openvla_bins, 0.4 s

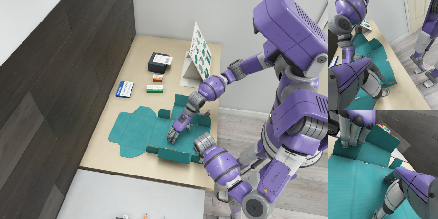R 85 140 1373, -4 66 75, -75 48 -47, 96, tips 15 -12 123, 21 106 124, 4 106 125, -12 107 122. L 175 229 1232, -3 80 60, -5 60 -80, 10, tips 15 -29 125, 15 -64 125, 7 -44 74, -10 -40 66. Base. Camera 1147, 1 -65 -76

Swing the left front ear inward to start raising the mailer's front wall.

128 128 128 128 128 128 231 128 129 129 128 128 128 128 128 128 128 128 128 128 128 128 128 128 128 1 128 122 128 129 133 128 128 128 128 128 128 128 128 128 128
